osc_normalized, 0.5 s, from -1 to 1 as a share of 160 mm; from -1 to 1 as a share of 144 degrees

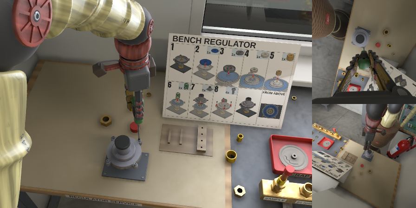R 478 -97 266, 0 0 -100, 95 33 1, 30. Camera -37 -179 950, 61 4 -79, 7 -100 1

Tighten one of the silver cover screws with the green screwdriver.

[0.009, -0.024, 0.003, -0.003, -0.002, 0.444, 0.68]
